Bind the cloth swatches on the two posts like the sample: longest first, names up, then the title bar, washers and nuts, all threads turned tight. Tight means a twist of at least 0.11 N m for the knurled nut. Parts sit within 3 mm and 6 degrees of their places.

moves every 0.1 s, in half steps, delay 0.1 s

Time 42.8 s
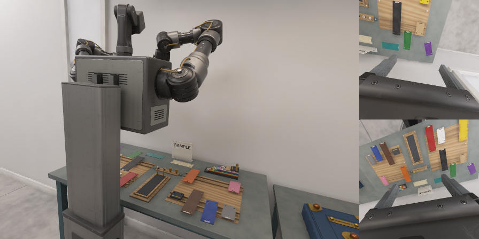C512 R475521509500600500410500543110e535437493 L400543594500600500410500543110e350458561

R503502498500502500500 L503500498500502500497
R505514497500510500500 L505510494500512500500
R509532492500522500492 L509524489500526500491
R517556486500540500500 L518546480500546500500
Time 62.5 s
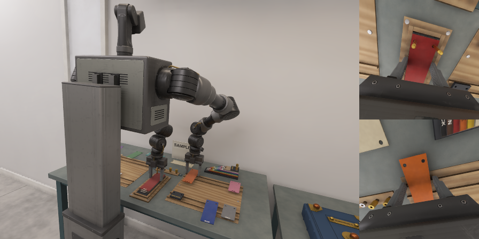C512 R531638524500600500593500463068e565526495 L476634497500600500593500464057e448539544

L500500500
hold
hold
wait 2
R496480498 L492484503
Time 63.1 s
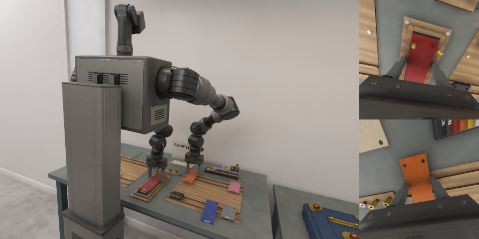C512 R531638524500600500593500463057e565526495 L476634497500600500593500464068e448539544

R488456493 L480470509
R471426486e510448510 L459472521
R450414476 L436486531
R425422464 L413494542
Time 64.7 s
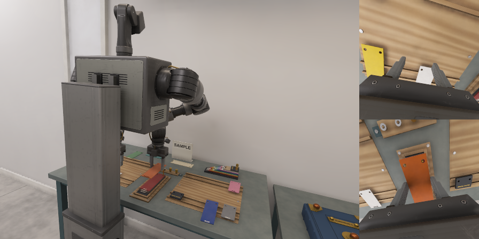C512 R476620497500600500593500463057e529527515 L405629526500600499593500463068e367534569

R499506498 L387500519
L392500513
L404500507
L426500502
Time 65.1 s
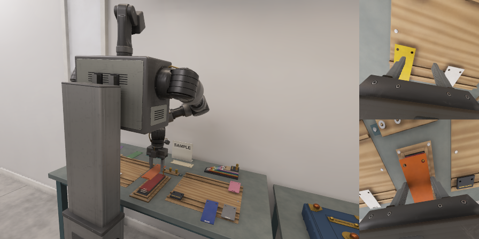C512 R476620497500600500593500463057e529528514 L385630528500600500593500463068e342530562

L450500500
L477500501
hold
L500500500
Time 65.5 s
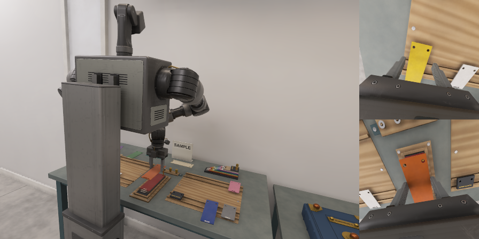C512 R476620497500600500593500463057e529528514 L376630528500600500593500463068e327525553

hold
hold
R499502498
R501506497
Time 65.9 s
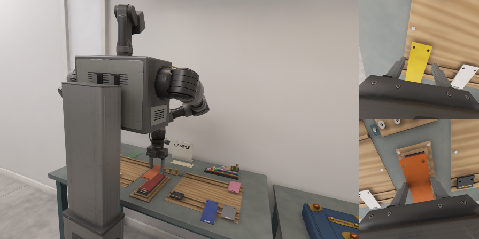C512 R476620497500600500593500463057e529528514 L376630528500600500593500463068e327525553

R502512499 L500512500
R500516500 L498524501
R500524500e499512496 L498532501
R499532498 L500534500
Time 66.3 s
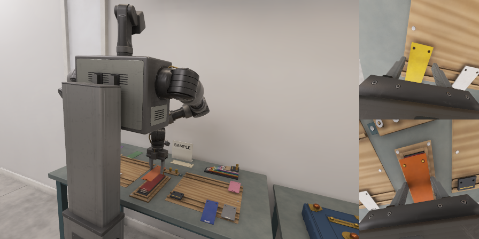C512 R476623497500600500593500463057e529530514 L376633529500600500593500463068e328526553

R500542500 L500526500
R499546498 L500518500
R500538500
R502524499 L502502499
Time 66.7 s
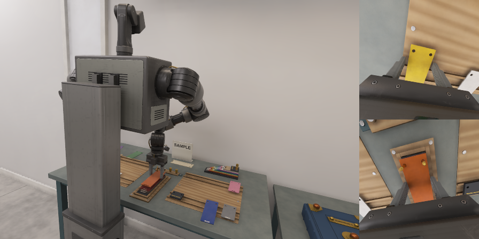C512 R476632496500600500593500463057e529536511 L376638529500600500593500463068e329530552

R502512499
R500504500500498500500
hold
R500498500500500500511 L500500500500500500479
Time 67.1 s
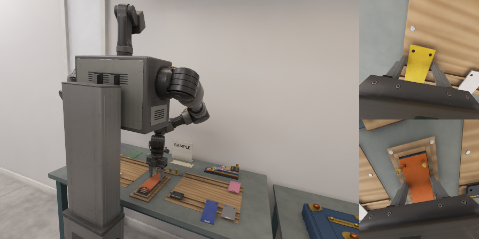C512 R476634497500600500593500463057e529537510 L376638529500600500593500463068e329530552

hold
R500500500
hold
hold
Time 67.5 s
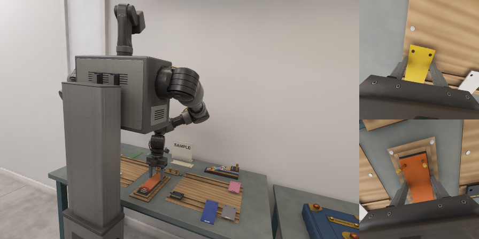C512 R476634497500600500593500463068e529537510 L376638529500600500593500463057e329530552

hold
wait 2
R502478503500502500500 L504480499
R506454508500506500500 L512456499
R516428523500516500500 L533430499e527474532
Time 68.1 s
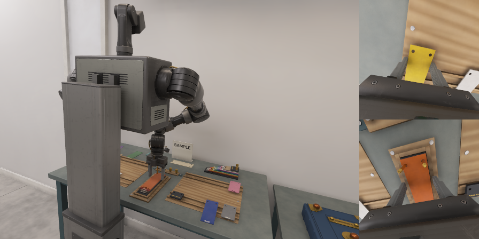C512 R476631497500600500593500462068e529537511 L376635529500600500593500463057e329529553

R527414540500528500500 L554418497e561476555
R540412560500540500500 L580426497e612488576
R552424573500550500506 L599444496e658496584
R558452586498558501500 L611472490
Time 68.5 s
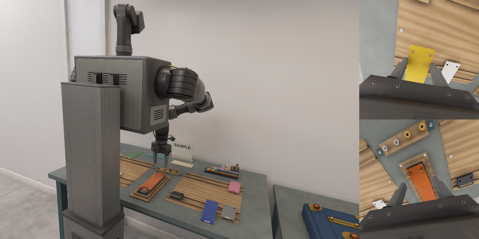C512 R483613508500600500579500439068e538519514 L391620528501600500593499463057e347525566

R564474594498566501500 L617488483
R565490599500568500500e542478484 L616498475
R565496599502570499500e530486487 L615500470
R563498600502568499500e522490490 L612500465
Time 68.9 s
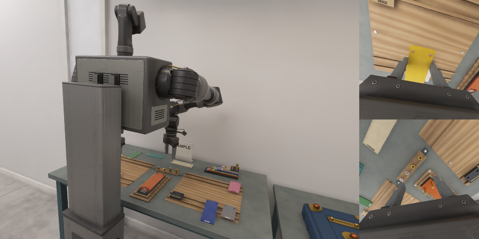C512 R496609528500600500543500410074e547514511 L414618524500600500593500463057e385528574

R565500599500568500500e511498495 L610500462
R563500600500568500500 L611498456
R565500599500570500500 L609500450e653482462
R561500594502566499500 L608500449e643476454
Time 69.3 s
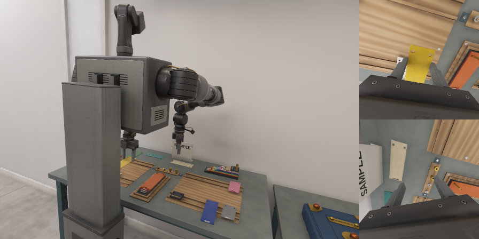C512 R509610548500600499496499400074e548514510 L436618516500600500593500463057e416528569

R555502584502558499500 L603500449
R541512564502546499500 L604498446
R526520545502530499500 L602498448
R512518521502514499500 L602498450
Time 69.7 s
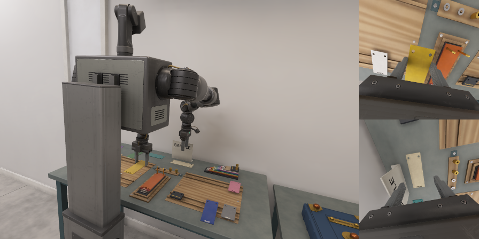C512 R518611562499600500463499407074e542516513 L458618506500600500593500463057e438526558

L598500453
L580500460
R500500500 L557500471
L530506484
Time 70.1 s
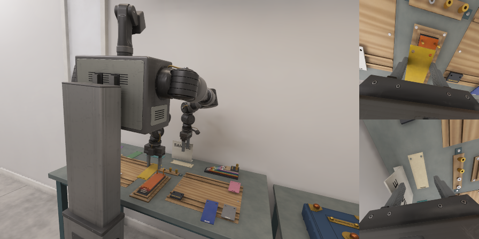C512 R518613563500600500462500408074e541517513 L474618498500600500593500463057e450527548

L511514495
L502512499
hold
L500500500
